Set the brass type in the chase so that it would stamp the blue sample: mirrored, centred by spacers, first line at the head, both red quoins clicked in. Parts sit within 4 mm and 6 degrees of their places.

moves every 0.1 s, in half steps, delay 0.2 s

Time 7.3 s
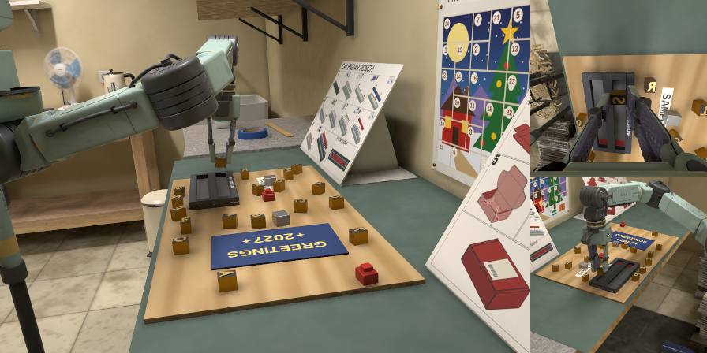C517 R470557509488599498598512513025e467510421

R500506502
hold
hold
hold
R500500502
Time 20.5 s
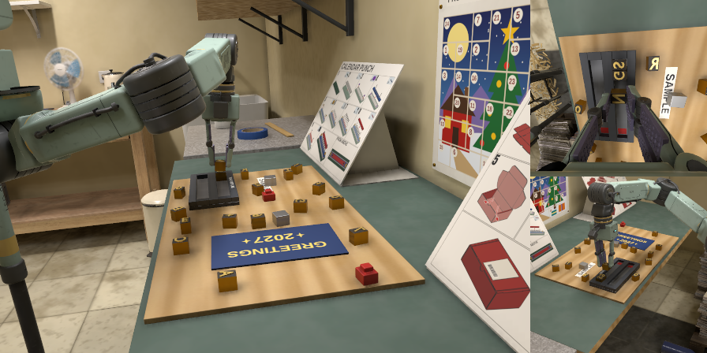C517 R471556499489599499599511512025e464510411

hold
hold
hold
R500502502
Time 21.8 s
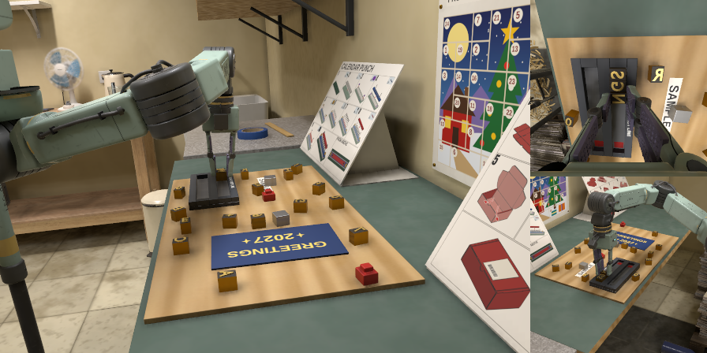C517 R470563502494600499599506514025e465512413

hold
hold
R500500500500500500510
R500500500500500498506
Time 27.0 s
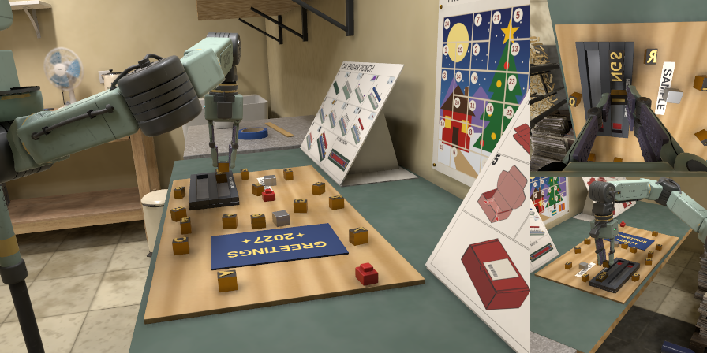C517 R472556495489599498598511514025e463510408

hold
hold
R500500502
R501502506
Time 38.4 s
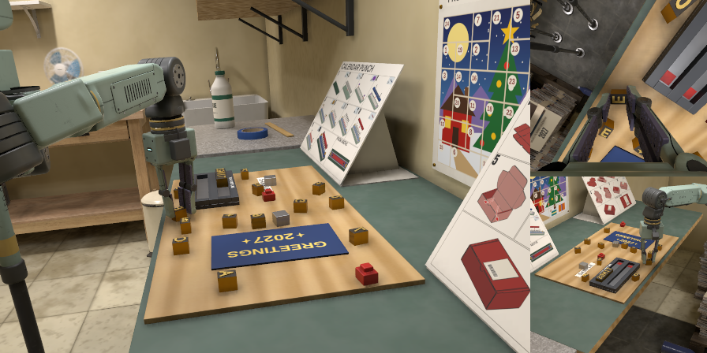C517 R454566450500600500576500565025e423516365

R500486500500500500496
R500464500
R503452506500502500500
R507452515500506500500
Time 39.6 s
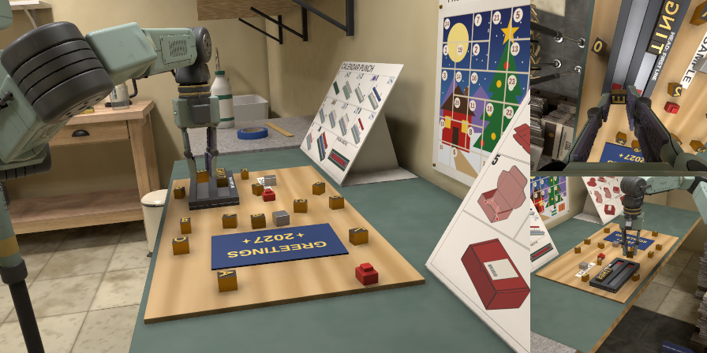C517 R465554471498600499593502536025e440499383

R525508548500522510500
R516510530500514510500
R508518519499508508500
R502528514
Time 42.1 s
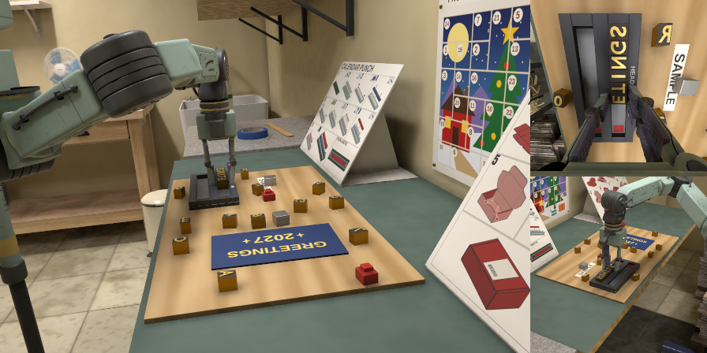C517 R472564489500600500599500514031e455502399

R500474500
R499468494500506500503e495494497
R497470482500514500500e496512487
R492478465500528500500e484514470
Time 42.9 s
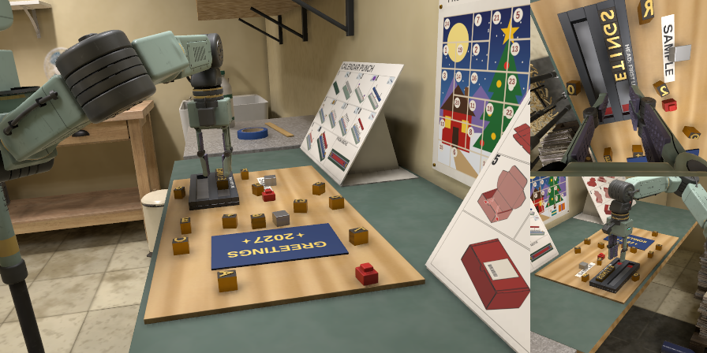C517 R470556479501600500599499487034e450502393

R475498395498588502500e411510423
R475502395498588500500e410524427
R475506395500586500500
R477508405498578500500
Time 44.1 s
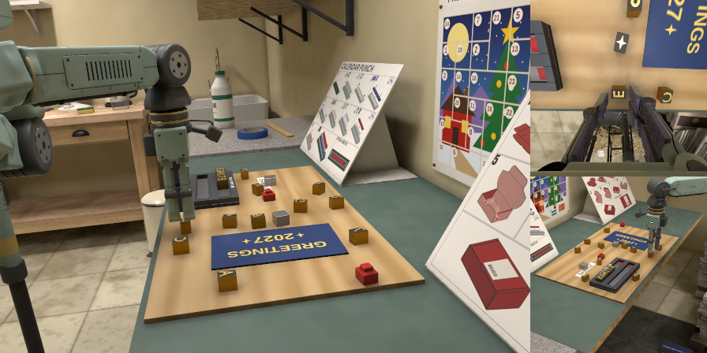C517 R459561434500600500515500401034e404502362

R502524500
R502524500
R500518500500500500488
hold
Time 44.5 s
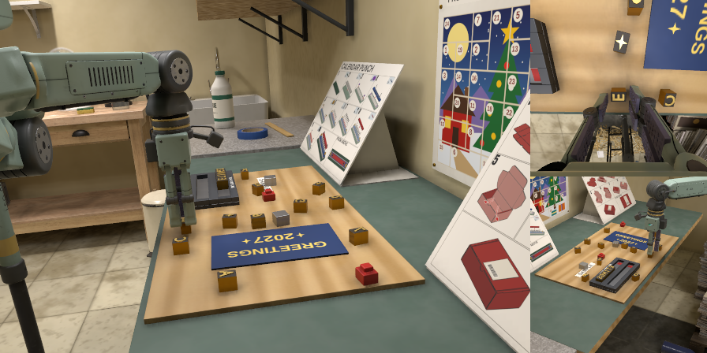C517 R459565434500600500515500401034e405503362

hold
hold
R500496500
R500478500
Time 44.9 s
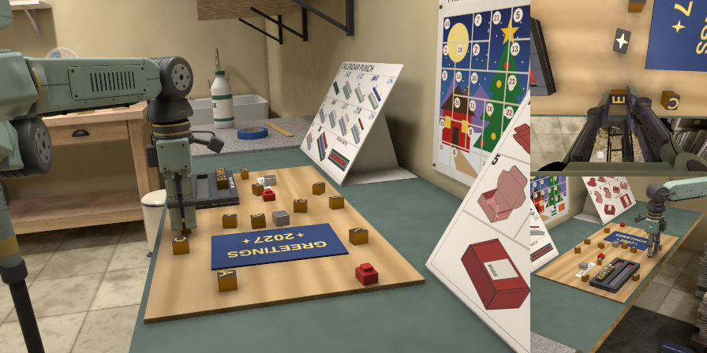C517 R459566434500600500515500401025e405504361

R500456502500500500496
R502450510500492500500
R508458521500480500500
R513470538500462500500
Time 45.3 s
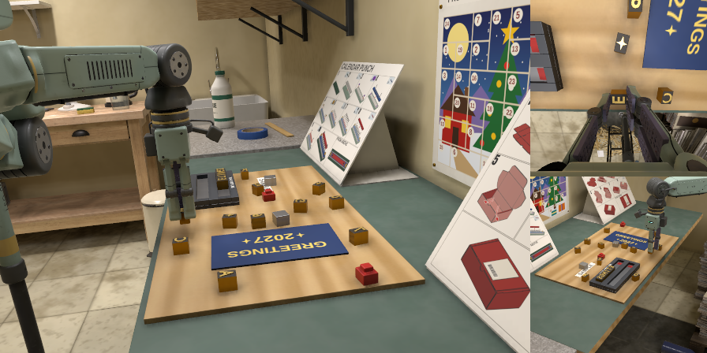C517 R459560434500600500516500401025e405502362

R519480558500444500500
R524488577500428500500
R528494586500420500500
R529496592500414500500
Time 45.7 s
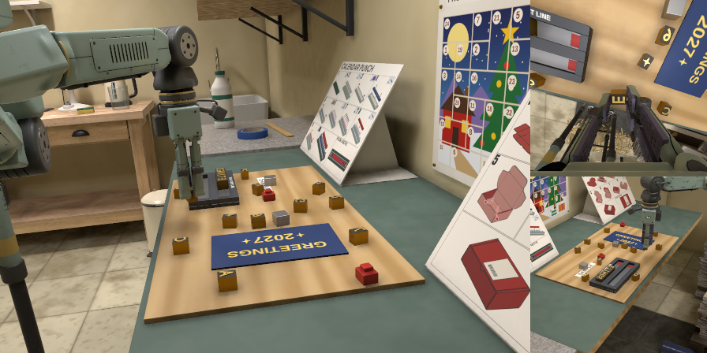C517 R462554444500600500548500412025e414500366

R529498592502412500500
R529502592503412504500
R528508588503416508500
R524510575504430509500
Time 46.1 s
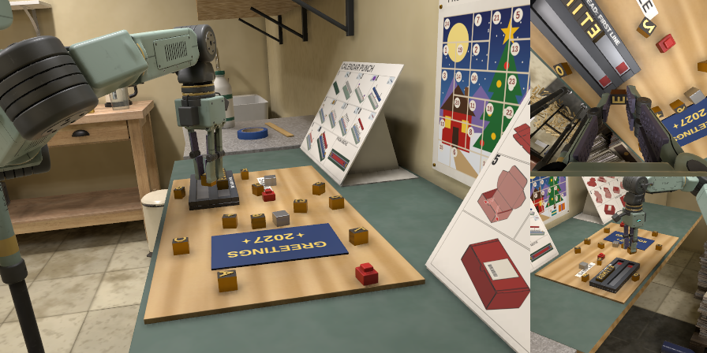C517 R469553464499600500591501459025e437503378

R517508560502444510500
R511508539502462510500
R506512523502476510500
R503522516
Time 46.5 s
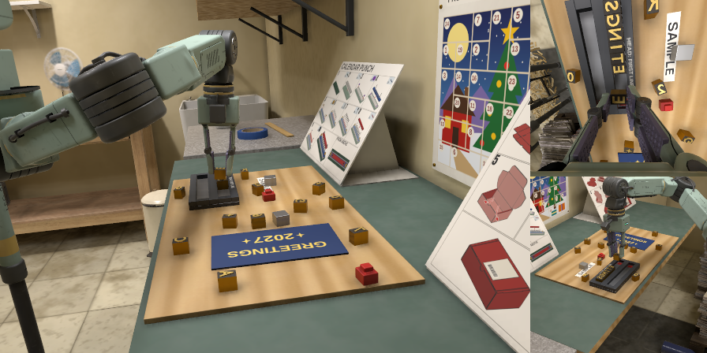C517 R473555480491600499599509507025e453508393

R500528512
R497518509
R498506502
R500500500500500500500
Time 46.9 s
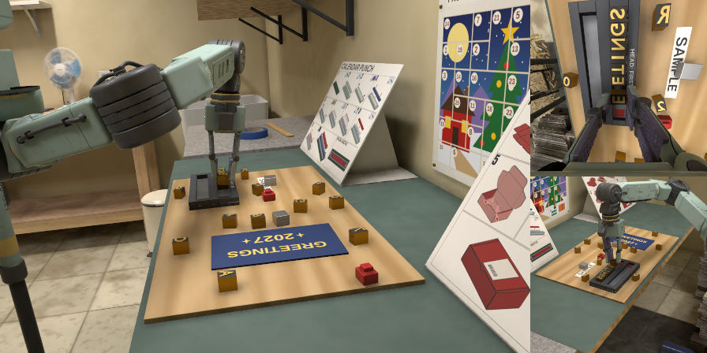C517 R474560482488599499598512514025e457512397

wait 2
R500502502
R499504506
R499506506
R501508504500500498500
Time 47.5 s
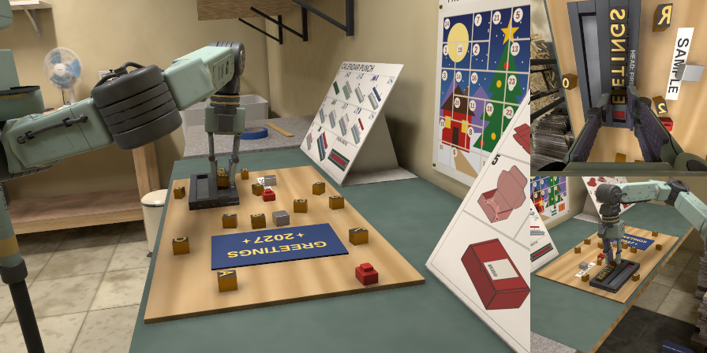C517 R473561483488599499598512514025e458512397

R500510502501500494500
R496510501502500487500
R496510499501500484500
R496508499501500486500
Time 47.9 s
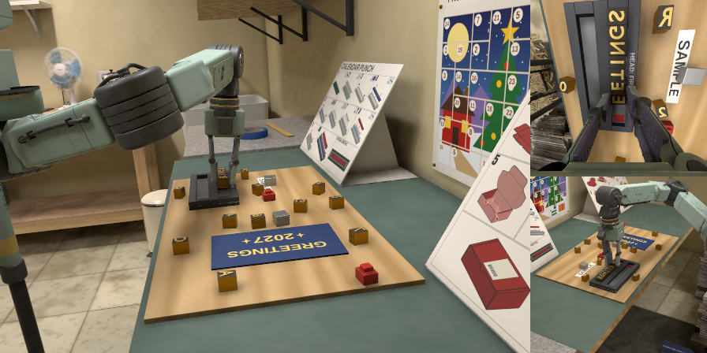C517 R473562484490599499599510514025e458513398

R498504500503500491500
hold
hold
R500500500500500500510
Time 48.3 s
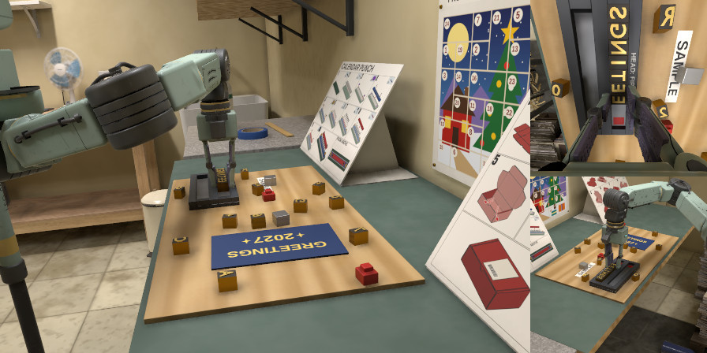C517 R472564484500600500599500514025e456512395

R500500500500500500506
hold
hold
R500498498
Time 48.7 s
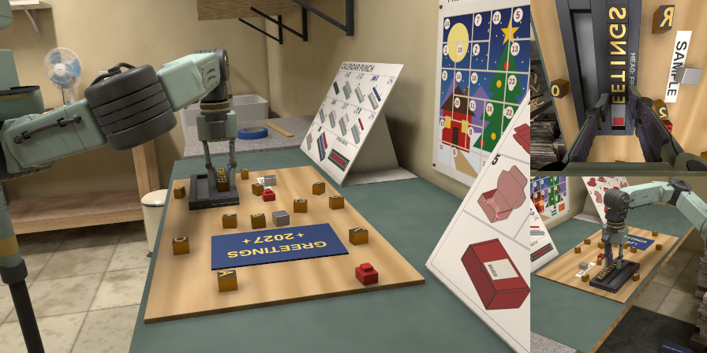C517 R472564484500600500599500514028e456512395

R500484498
R500470500500498500503
R503468508500490500500
R504476513498480500500
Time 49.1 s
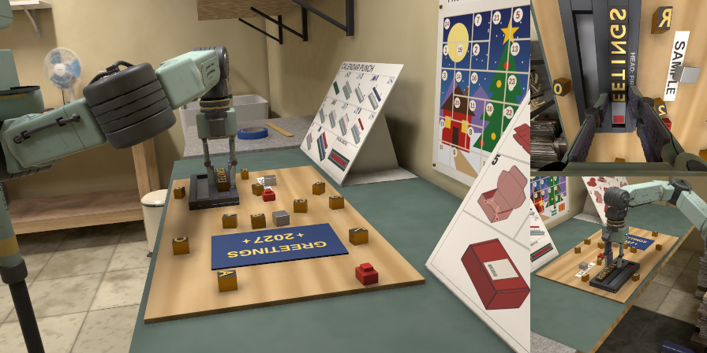C517 R472562484500600501599500514031e456511395

R511484525498462500500
R515492536500444500500
R516496546500428500500e529510546
R520496555500416500500e526492554
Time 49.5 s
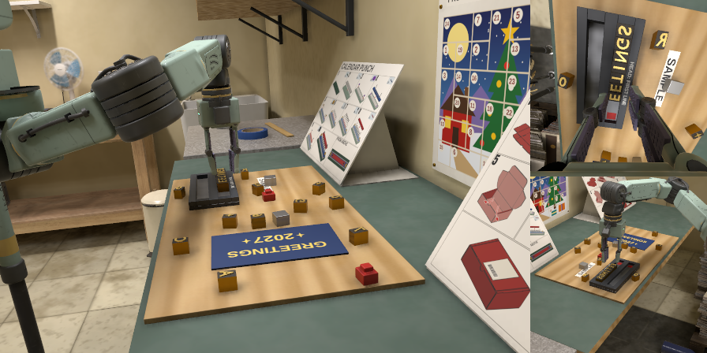C517 R474557488500600500594500535034e458510399

R523498557500412500500e524492555
R523500557502410500500e526510556
R520504555502412500500
R520504553502414498500e520504553
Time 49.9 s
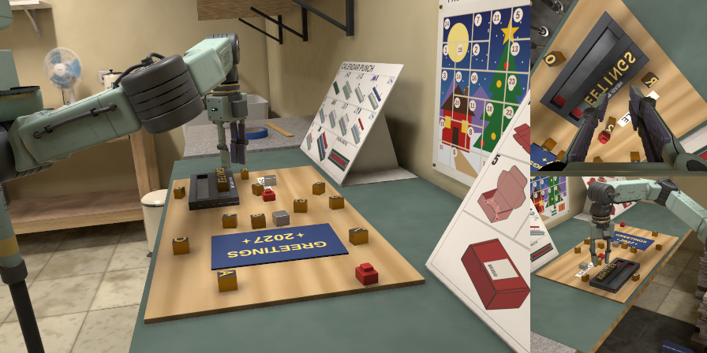C517 R478556500499600500556501583034e464510410

R517504548500426498500e510484543
R515506538500440498500e508492535
R511518525500460500500e508508521
R506526513502478500500
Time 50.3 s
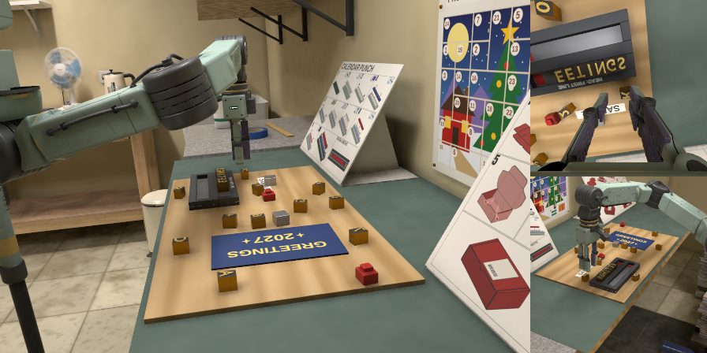C517 R482557509500600500506500600034e468511421

R501520506502488500500
R500506502
hold
hold
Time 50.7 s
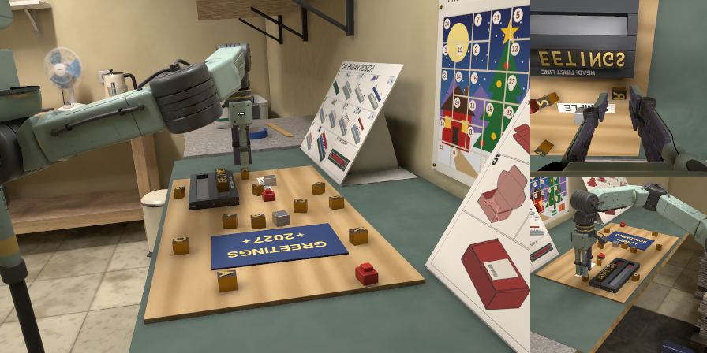C517 R483561513500600500484500599034e469513425

R502512502
R502524502
R502526502
R500518500500500500488
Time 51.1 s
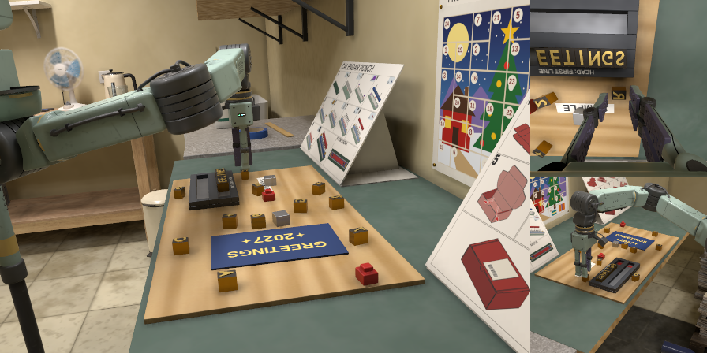C517 R484563513500600500484500599034e469513425

R500508500
hold
hold
R500496500
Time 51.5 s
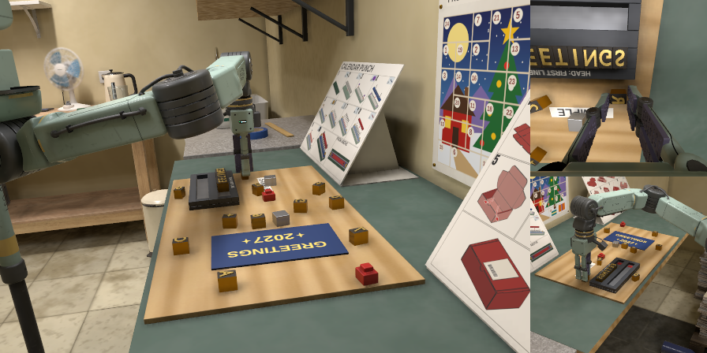C517 R484566513500600500484500599025e469515425

R500476500
R500456498500502500496
R497452492500510500500
R495458485500520500500
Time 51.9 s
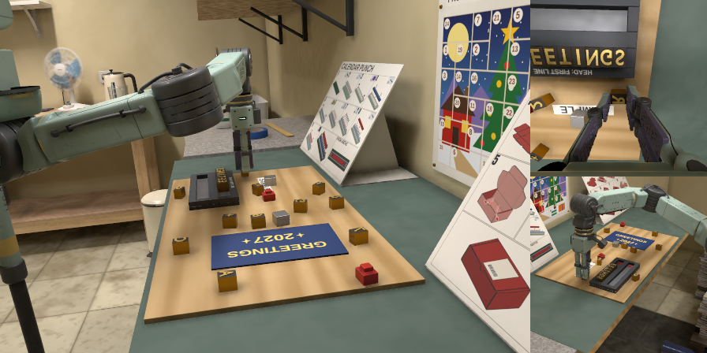C517 R484563513500600500484500599025e469514425

R492470469500538500500
R488482455500556500500
R485490442500572500500
R482494432500584502500
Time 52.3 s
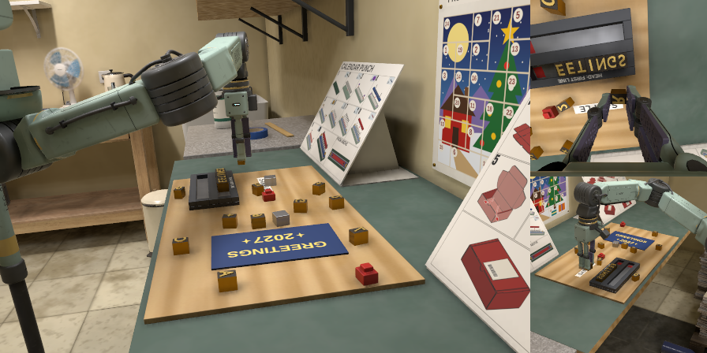C517 R482555509500600500505500600025e467509422

R481496430500588502500
R483498428498590502500
R481502428497590505500
R481504430493588507500
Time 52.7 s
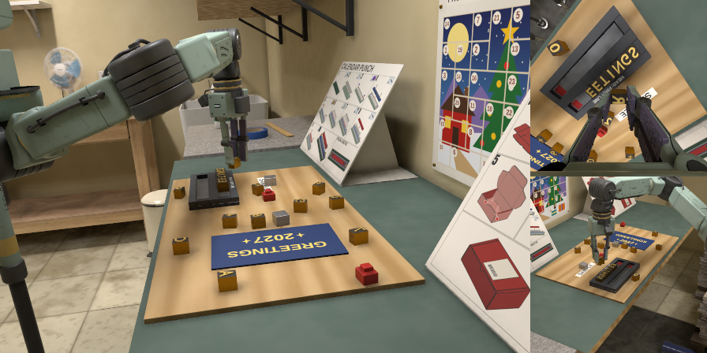C517 R479554494500600501563499578025e461504408

R483506440494574511500
R487506453496558511500
R493508471496540511500
R495510483498524511500
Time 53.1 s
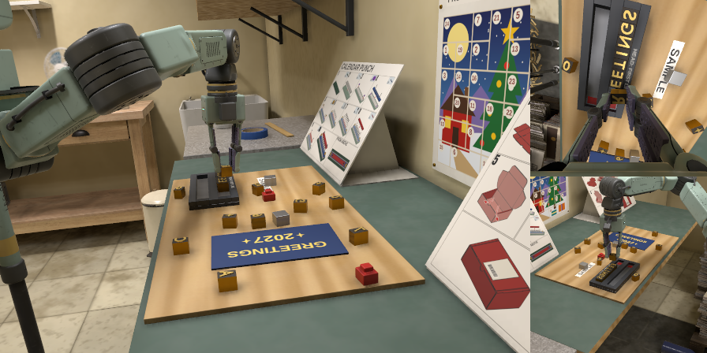C517 R475555481495600498594505534025e452500396

R498520498499510506500
R497528507
R497522509
R501506504500500500500
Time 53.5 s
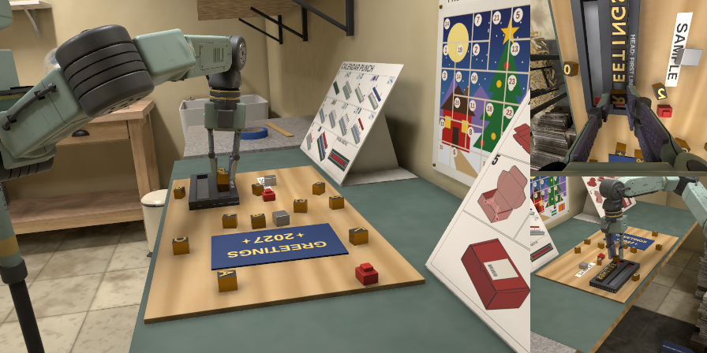C517 R474559478488599498598512514025e450500393

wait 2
R500500500
R498502502
R499504504
R499508506
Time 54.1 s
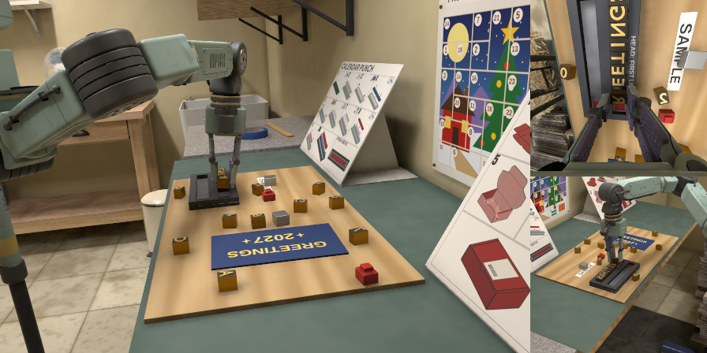C517 R474560478488599498598512514025e451501394

R501510504
R498510500501500494500
R496508501502500487500
R496508501503500483500
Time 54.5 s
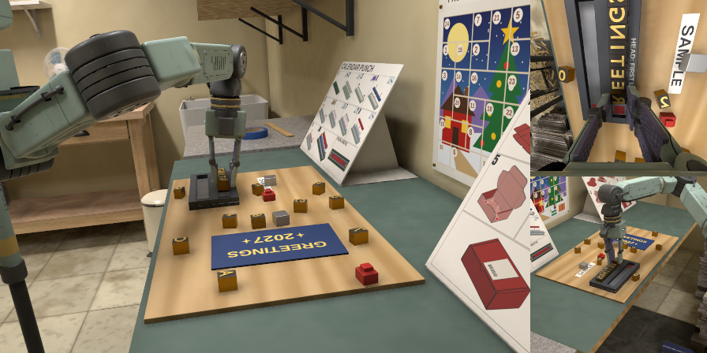C517 R474562479488599498598512514025e452502395

R496508499503500483500e491508485
Re496512489
hold
hold
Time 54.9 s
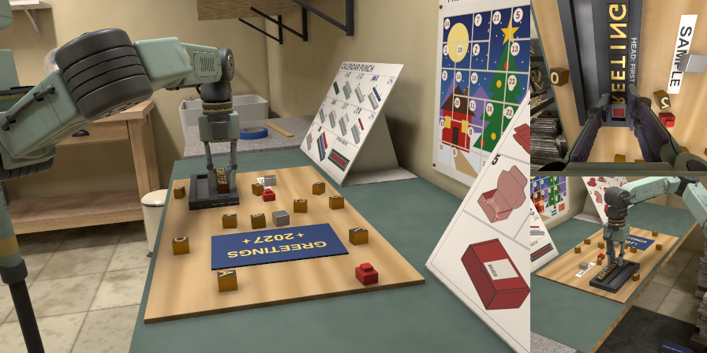C517 R473564479499600500599501514025e450502392

hold
R498500500500500500510
R500500500500500500506
R500500500
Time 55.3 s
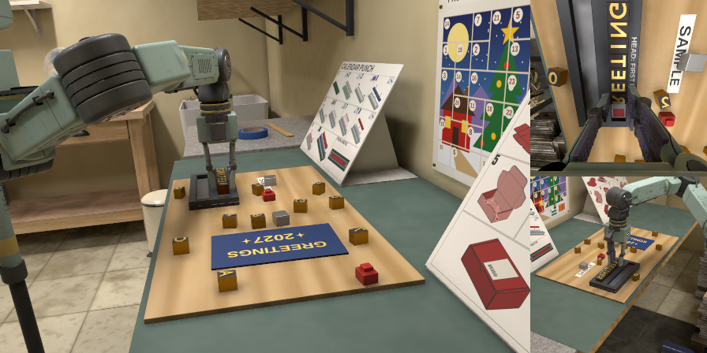C517 R473564479500600500599500514025e450502392

hold
R500492500
R500476500
R505468495500502500503
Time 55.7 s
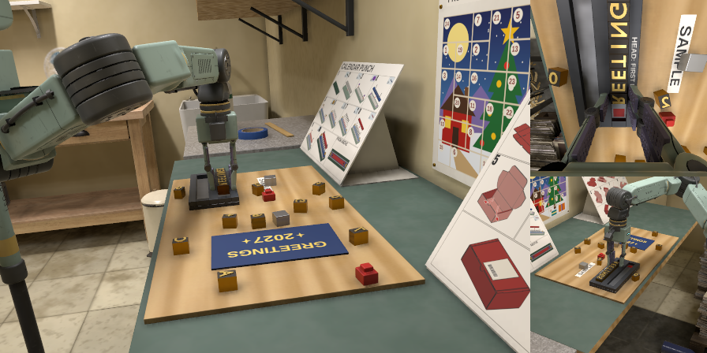C517 R473564479500600500599500514031e450502392

R516470489500504500500
R534476476500508500500
R554484460500514500500
R572490446500520500500
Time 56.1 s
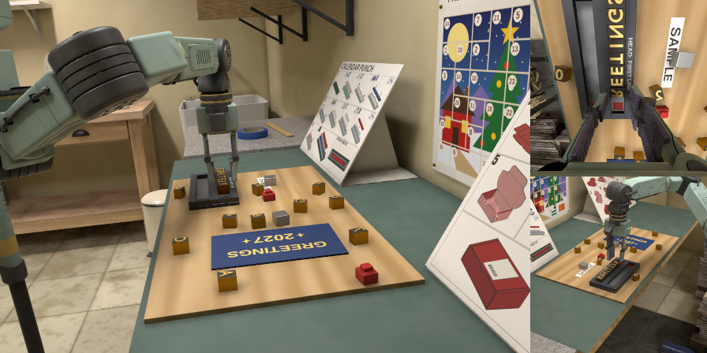C517 R474559478500600500599500513034e449500391

R586494438500522500500
R597498430498524498500
R598502425498526498500
R589506433500524498500
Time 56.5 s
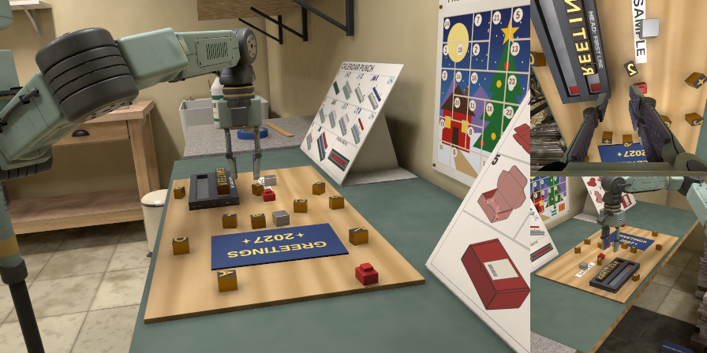C517 R489556468499600501600501499034e446501388

R575510444500520498500
R554516462500514498500
R535528477500510498500
R518526489
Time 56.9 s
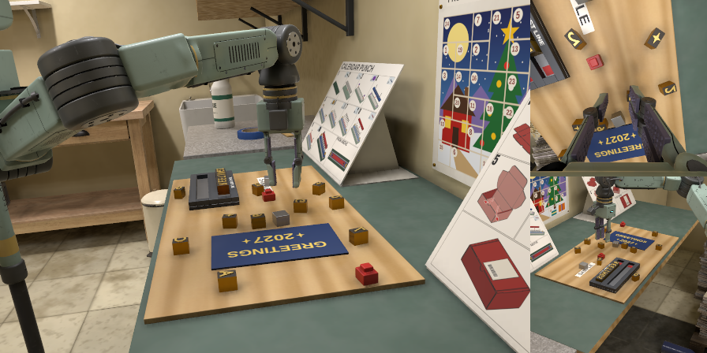C517 R507556455500600500599501483034e447504387

R505514495
R500502500
hold
hold
